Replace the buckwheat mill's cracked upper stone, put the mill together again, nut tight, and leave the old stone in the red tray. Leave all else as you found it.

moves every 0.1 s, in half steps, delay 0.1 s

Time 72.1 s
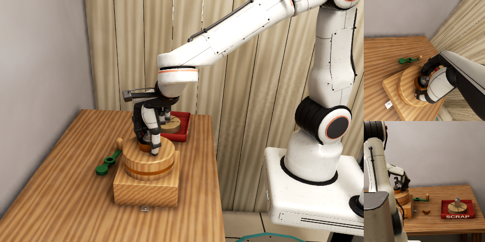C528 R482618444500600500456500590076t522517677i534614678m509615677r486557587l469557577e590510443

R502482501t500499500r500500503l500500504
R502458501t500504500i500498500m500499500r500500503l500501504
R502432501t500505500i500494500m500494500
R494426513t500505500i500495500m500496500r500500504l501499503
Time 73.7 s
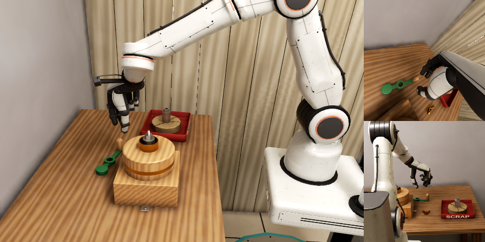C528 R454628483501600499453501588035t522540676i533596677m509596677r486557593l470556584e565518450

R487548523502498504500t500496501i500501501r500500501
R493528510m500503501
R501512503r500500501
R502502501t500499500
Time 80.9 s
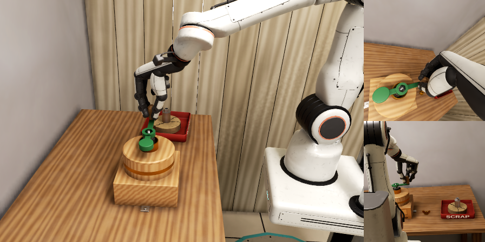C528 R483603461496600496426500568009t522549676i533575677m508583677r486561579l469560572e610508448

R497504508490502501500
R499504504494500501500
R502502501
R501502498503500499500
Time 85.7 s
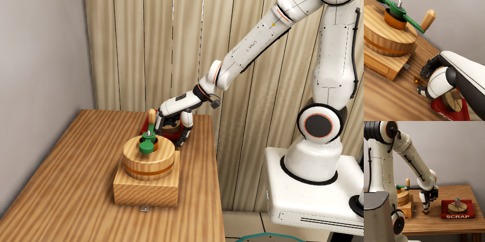C528 R498644487491600500400491503036t521538677i533595678m509596678r486558594l469555585e596509453

hold
R498500499t500504500i500497500m500496500
R486506500500496500500t500505500i500496500m500495500
R477518502500494500500t500505500i500496500m500495500
R480534501500494500500t500504500i500496500m500495500
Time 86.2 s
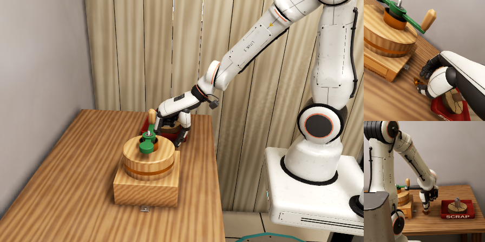C528 R495646487492600500400492501027t522543677i533591678m509591678r486558594l469555585e592509456

R487542501500494500500t500504500i500496500m500495500
R496534499t500504500i500496500m500495500
R500520500t500504500i500496500m500495500
R503508499t500504500i500496500m500495500
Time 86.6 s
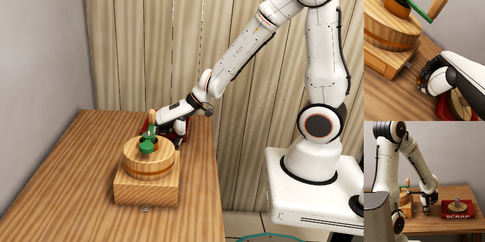C528 R493653487492600500400492498017t522547677i533586678m509585678r486558594l469555585e585511460

Rt499504500i500496500m500495500
Rt499504500i500495500m500495500
Rt499505500i500495500m500495500
Rt500501500i500500499m500495500
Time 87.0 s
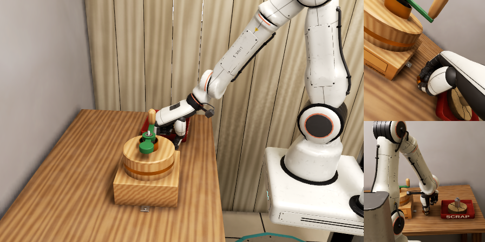C528 R494653487492600500400492498010t522549677i534582678m509579678r486558594l469555585e585511460

Rt500505498i500498499m500499499r500500499l501500499
Rt500511497i499496499m500497498r500500496l501501497
Rt501517495i499493498m500496497l501501496
R500502500i498492498m500494497r500500496l501501496
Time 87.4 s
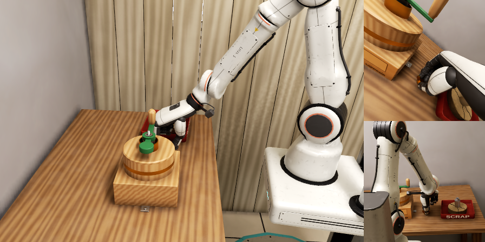C528 R494653487492600500400492498007t522551677i534581678m509578678r486558591l470556582e585511460

R500498500t501516495m499493497r500500496l501501496
R500494500i498492497r500500496
R500488500r500501496l500501497
R503476499m500494497r500501496l500501497
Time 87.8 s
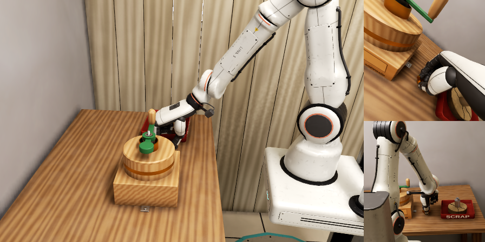C528 R493652487492600500400492498006t521551677i533581678m508577678r486558586l470557578e586511459

R506460499
R509442497r499501496l500501497
R516422491
R519406486
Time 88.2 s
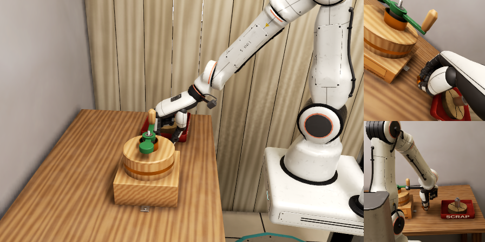C528 R495640486491600500400491498006t521551677i533581678m509577678r486559582l469559574e597509453

R521396480500502500500r500502498l500501498
R519394475
R517394468498502499500
R512396465
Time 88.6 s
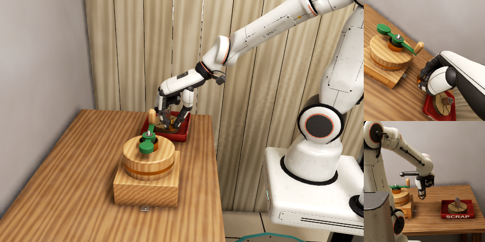C528 R499618480490600500400490500006t521551677i533581678m509577678r486561580l469560572e617509441

R506398456499502497500
R497404443499502497500
R485416430499502497500
R473438419498502499500
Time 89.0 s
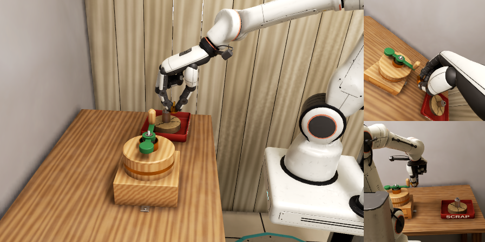C528 R499598469491600501400491502006t521551677i533581678m509577678r486561580l469560572e631512439

R458470412498502499500
R449498411
R446522418
R452532434497502501500
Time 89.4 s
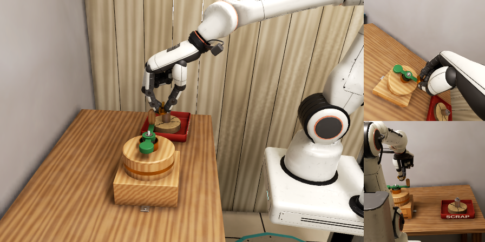C528 R489596450492600502400492503006t521551677i533581678m509577678r486561580l469560572e626511446

R465528455
R480518472498500503500
R492508487
R498502499
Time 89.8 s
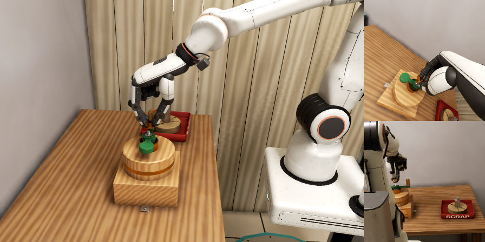C528 R483600443492600501400492503006t521551677i533581678m509577678r486561580l469560572e620509448

hold
hold
hold
hold
hold
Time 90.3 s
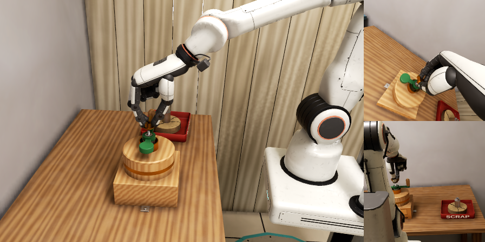C528 R483600443491600501400491503006t521551677i533581678m509577678r486561580l469560572e620509448

R501500503
hold
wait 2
R502506501497500498500
R502512501
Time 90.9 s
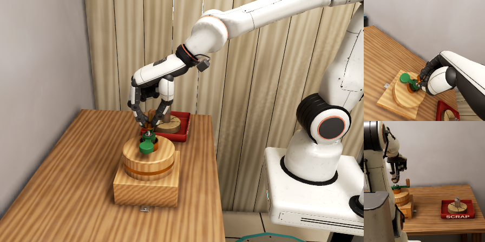C528 R483601444491600500400491503006t521551677i533581678m509577678r486561580l469560572e619509448

R500514500497500498500
R500514500
R502512501
R502512501
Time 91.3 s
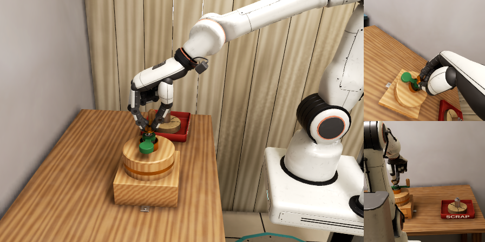C528 R483604443493600498400493504006t521551677i533581678m509577678r486561580l469560572e617509448

hold
R502502501
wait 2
Rt501508498i499496499m500497499
Rt500499500i500499500m500499500
Ri500501500m500501500
Rt500499500i500502500m500502500
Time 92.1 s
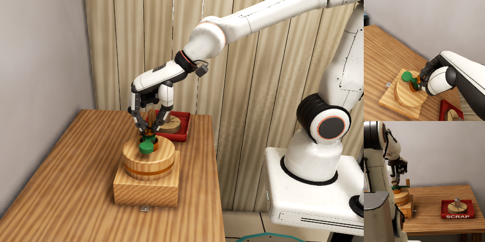C528 R483605443493600498400493504009t522550677i534582678m509578677r486561580l469560572e617509448

Rt500498500i500502500m500503500
Rt500497500i500503500m500504500
Rt500491500i500509500m500513501r500499502l501498504
Rt500485500i500513500m500520501r500497509l500498504
Ri500512500m500524501l501497508
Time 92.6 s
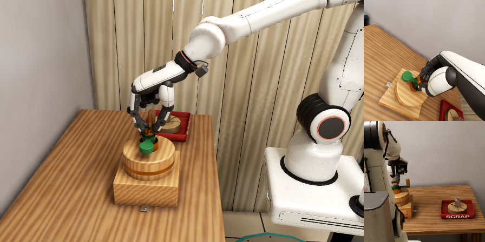C528 R483605443493600498400493504023t521543677i534590678m509586677r486560582l469558574e617509448

Rt500493500m500512500r500499504l500499505
Rm500501500r500500503l500500504
Rm500496500r500500503l500500502
R493496496502500501500m500496500r500499504l501500502
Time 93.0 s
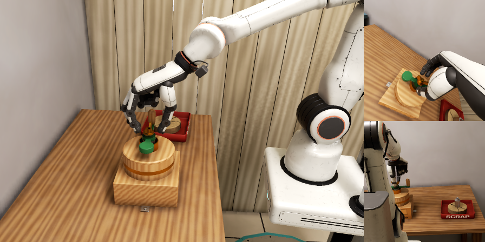C528 R483605443493600498400493504045t521534677i534599678m509601678r486558589l469557581e617509448

R482492483503500502500t500501500r500500503l501500502
R475492476503500502500r500500503l501500502
R476496474l500499502
R473498479502502501500
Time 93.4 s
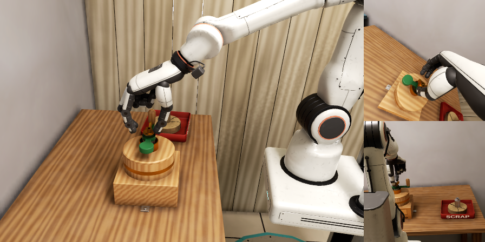C528 R479604440492600500400492504043t521534677i534599678m509599678r486557593l470556583e613508448

R465500488
R460500502
R461500519
R471498536499502502500
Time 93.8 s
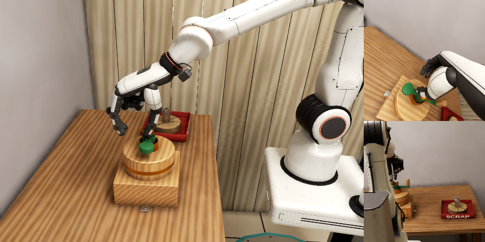C528 R471604438492600501400492504045t522532677i534599678m509599678r486557594l469556584e604508448

R486498546t499503499
R505498547t498503499
R522500543
R537500532
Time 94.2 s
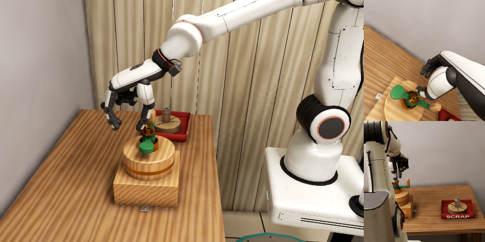C528 R469604447492600500400492506041t523536676i534599678m509599678r486557594l469556584e605508448

R547500517500502500500t497498500
R545500497
R541500479t499496501
R529500467
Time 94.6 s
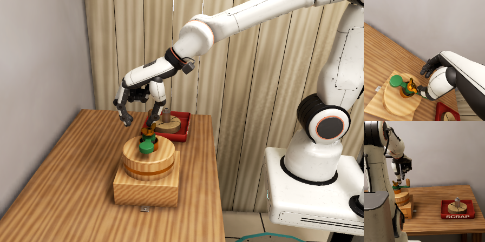C528 R478604449491600500401491507040t520537676i534599678m509599678r486557594l469556584e614509448

R515498457500502500500t501496501
R496500456
R479500459t502498500
R465500474t503499500
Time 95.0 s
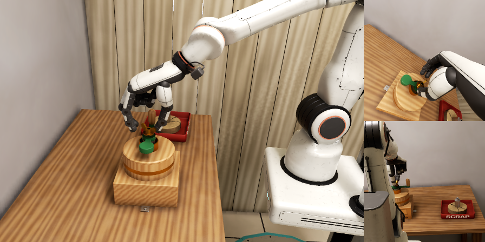C528 R479604440491600501401491507045t518532677i534599678m509599678r486557594l469556584e613509449

R456500490500502500500t504501500
R457500507t504503500
R463500523t502505500
R476498539
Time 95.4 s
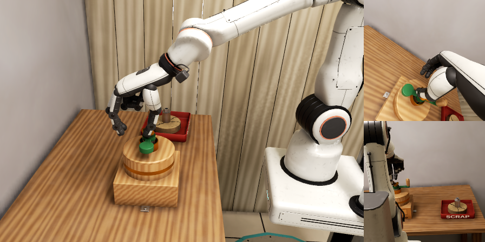C528 R471605439492600501401492508047t523530677i534599678m509599678r486557594l469556584e604508448

R490498547499502502500t499505499
R509498547t498504499
R525500541t497503499
R539500528t496500500
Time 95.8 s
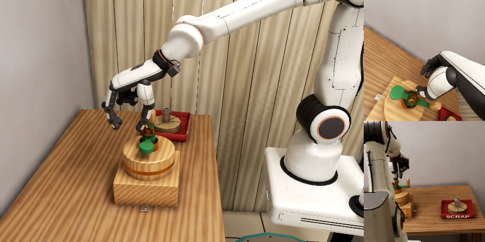C528 R469604448492600500401492509040t524537676i534599678m509599678r486557594l469556584e605508448

R547500510t496498500
R546500492500502500500t497496500
R540500476
R526500465t500495501
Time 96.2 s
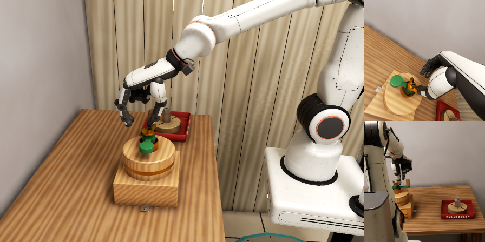C528 R478605449491600500401491510040t520537676i534599678m509599678r486557594l469556584e615509448

R508498455501502498500t501496501
R490500457t502496501
R474500463
R462500477t503500501
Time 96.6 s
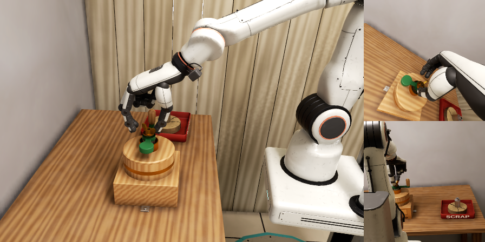C528 R479605440491600501401491511046t518532677i534599678m509599678r486557594l469556584e612508449

R457500493t504502500
R458500513499502502500
R466500530t503505499
R479498542t501505499
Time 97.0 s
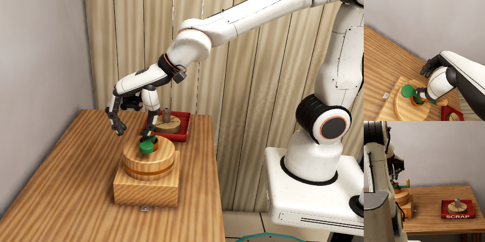C528 R470605440492600501401492512047t523530677i534599678m509599678r486557594l469556584e604508448

R497498548t499505499
R513498545502502501500t497505500
R530500537t496503500
R542500523t495500500
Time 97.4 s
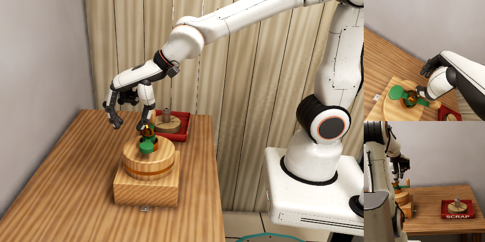C528 R470605448492600501401492513040t525538676i534599678m509599678r486557594l469556584e606508448

R549500506500500500500t496497500
R544498488500502500500t497496500
R535498473t498495501
R520500460t500495501
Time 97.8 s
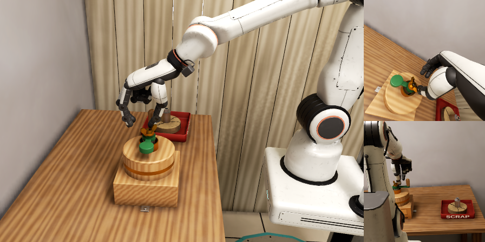C528 R479605449491600501401491514040t519538676i534599678m509599678r486557594l469556584e615509448

R504500455t501495501
R486500457t502496500
R471500468498502499500t503498500
R461502483t504500500
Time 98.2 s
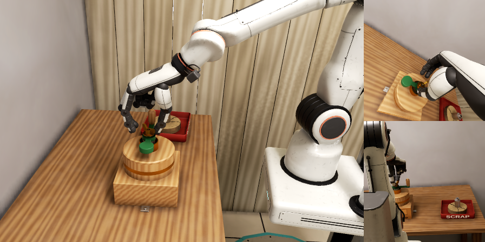C528 R479605440491600502401491514046t518531677i534599678m509599678r486557594l469556584e612508449

R455500499t504502500
R460498517499502502500t504504500
R469498532
R483500544t500506499
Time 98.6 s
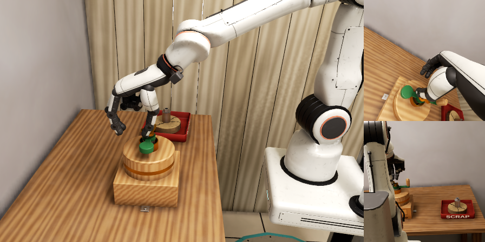C528 R470605440492600501402492516047t524530677i534599678m509599678r486557594l469556584e603508448

R499498548
R519498544t497504499
R535500533502502501500t496502500
R545500518t495500500
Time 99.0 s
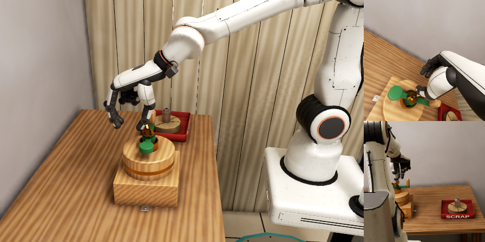C528 R470605449491600501402491516040t524538676i534599678m509599678r486557594l469556584e606508448

R548500501t496497501
R543500483t497496501
R531500468t499495501
R515500460500502500500t500495500
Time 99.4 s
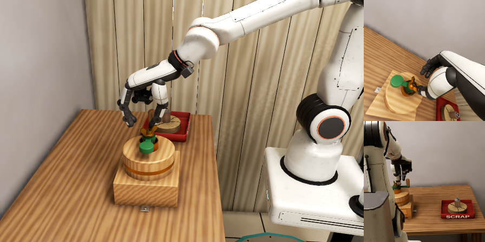C528 R480605448491600502402491517040t519537676i534599678m509599678r486557594l469556584e615509448

R498500456t502495500
R485500461
R476500474t503499500
R476500489t504501500
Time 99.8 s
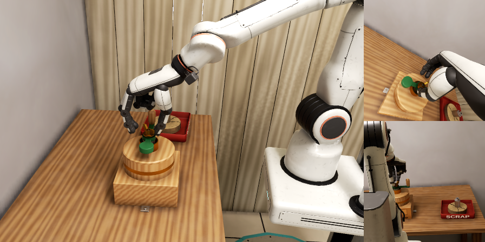C528 R479606440491600502402491518046t519531676i534599678m509599678r486557594l469556584e612508449

R477500499
R479500503t505505500
R478500504t506509500
R478500504t507514500
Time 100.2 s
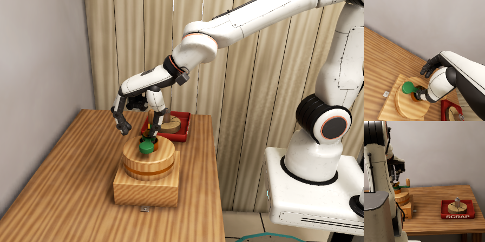C528 R475605439492600502402492518055t518523677i534599678m509599678r486557594l469556584e608508448

R478502504t507518499
R479502505t507522498
Rt507527497
R491504503501502503500t507530496
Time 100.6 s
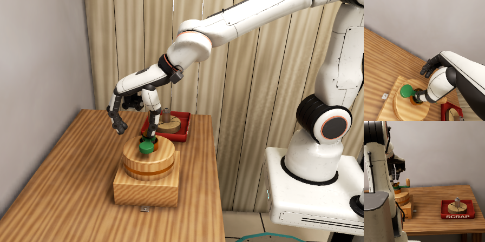C528 R472605440493600502402493517060t519518678i534599678m509599678r486557594l469556584e605508448

Rt508533495
R488502504t508535495
Rt508537494
Rt508539493
R492500502t508534493i500507500m500508500
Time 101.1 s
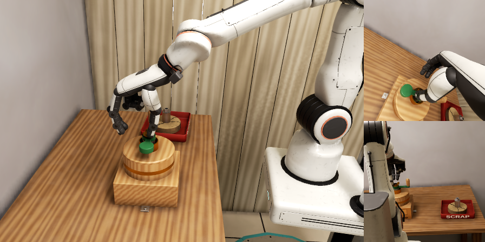C528 R473605440493600502402493518057t520521678i534599678m509599678r486557594l469556584e605508448

R506498499t508528494i500513500m500513500
R522488496t508520495i500517500m500517500
R534462492t507509498i500517500m500517500
R544436491t504495501i500516500m500516500
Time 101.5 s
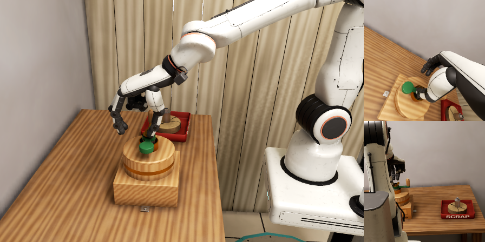C528 R477604439492600502402492518058t526535675i534615678m509614678r486557594l469556584e613508449

R553420492t499480503
R556418492t495474502
R557426490t494479500
R552440491
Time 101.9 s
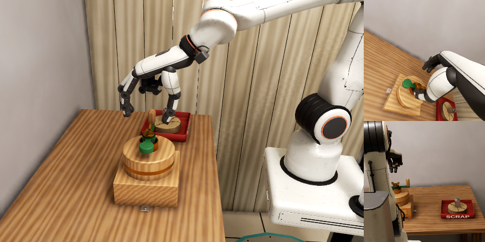C528 R487588437490600502402490518092t525514677i534627678m509627678r486557594l469556584e628511452

R539458495t498494500
R527474496
R513490499
hold
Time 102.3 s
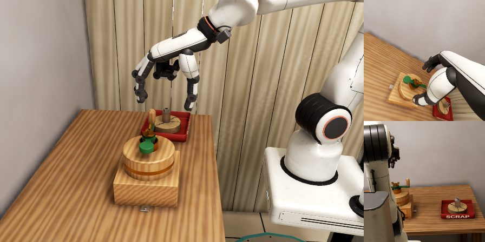C528 R495580435490600502402490518101t521505677i534627678m509627678r486557594l469556584e634513454

hold
hold
hold
hold
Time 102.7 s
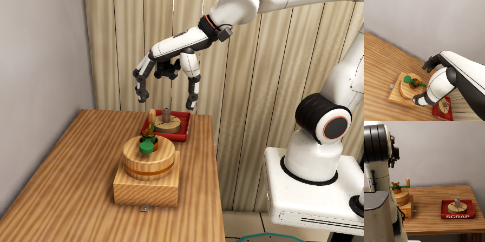C528 R495580435491600502402491518101t521505677i534627678m509627678r486557594l469556584e634513454

hold
hold
hold
R502498501
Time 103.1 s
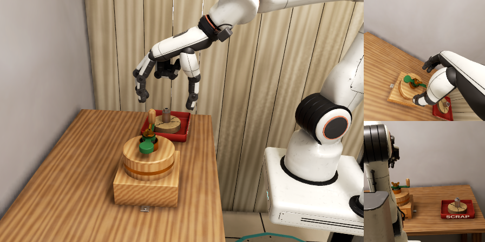C528 R495580435491600502402491518101t521505677i534627678m509627678r486557594l469556584e634513454

hold
hold
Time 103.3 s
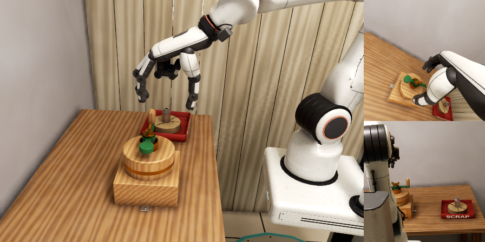C528 R495580435491600502402491518101t521505677i534627678m509627678r486557594l469556584e634513454

hold
hold
hold
hold
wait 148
done
